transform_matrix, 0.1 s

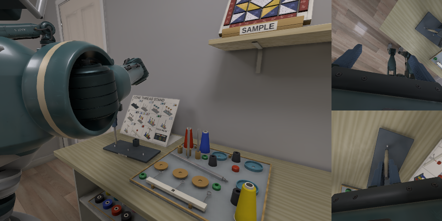R 556 20 951, 0 1 -100, 98 20 0, 12. L 494 308 1231, 0 0 -100, 0 -100 0, 110. Base. Camera -224 -430 1217, 96 20 -22, 20 -98 -1
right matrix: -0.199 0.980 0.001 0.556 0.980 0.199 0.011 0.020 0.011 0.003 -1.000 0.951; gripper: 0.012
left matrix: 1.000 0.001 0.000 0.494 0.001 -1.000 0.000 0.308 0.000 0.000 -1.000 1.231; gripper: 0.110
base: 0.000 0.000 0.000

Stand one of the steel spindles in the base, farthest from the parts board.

right matrix: -0.199 0.980 0.001 0.556 0.980 0.199 0.011 0.022 0.011 0.003 -1.000 0.951; gripper: 0.000
